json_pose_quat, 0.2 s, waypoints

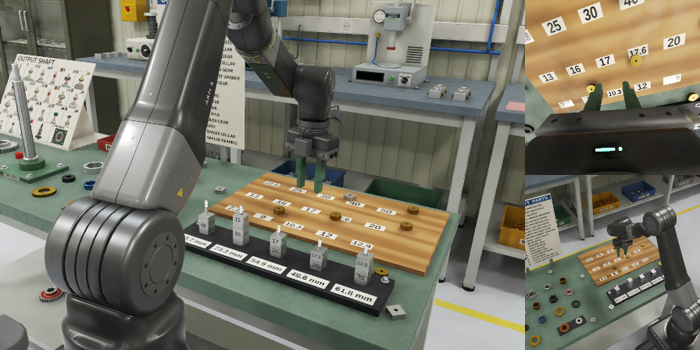R 612 -2 81, 0 0 -100, -18 -98 0, 36. Base. Camera -254 -365 468, 81 45 -37, 50 -87 2
{"arm": {"position": [0.612, -0.002, 0.081], "rotation": [0.001, 0.996, -0.092, -0.002], "gripper": 0.036}, "base": [0.000, 0.000, 0.000]}

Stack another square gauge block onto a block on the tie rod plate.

{"arm": {"position": [0.661, -0.020, 0.076], "rotation": [-0.001, 0.993, -0.118, 0.001]}}
